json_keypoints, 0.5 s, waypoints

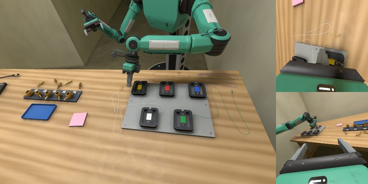R 575 -229 185, 39 91 -16, 90 -41 -14, 110. L 720 271 79, 42 7 -90, -79 -46 -40, 0. Camera 1005 724 586, -40 -55 -74, -71 70 -13
{"right": {"points": [528.0, -338.0, 203.5, 516.2, -202.4, 194.1, 633.2, -255.8, 175.4]}, "left": {"points": [669.1, 263.0, 187.7, 712.2, 266.4, 75.3, 728.0, 275.6, 83.4]}}

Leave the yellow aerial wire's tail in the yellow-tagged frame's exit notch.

{"right": {"points": [528.1, -338.1, 203.6, 516.5, -202.5, 194.0, 633.5, -256.1, 175.4]}, "left": {"points": [695.0, 296.2, 177.6, 711.1, 306.0, 58.7, 726.7, 317.6, 63.4]}}
